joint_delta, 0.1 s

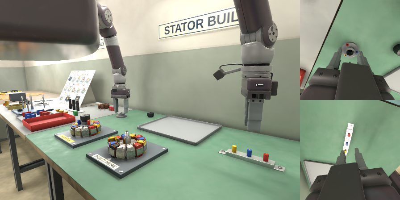R joints 6 54 29 70 0 27 46, 505 -234 111, 0 0 -100, -78 -63 0, 31. L joints 35 64 33 60 0 23 4, 414 438 36, -1 0 -100, 62 -78 0, 50. Torso joints 859. Base. Camera 36 -474 259, 52 84 -17, 84 -53 -2

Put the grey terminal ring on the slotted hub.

L500512498492500498500500 B500500500
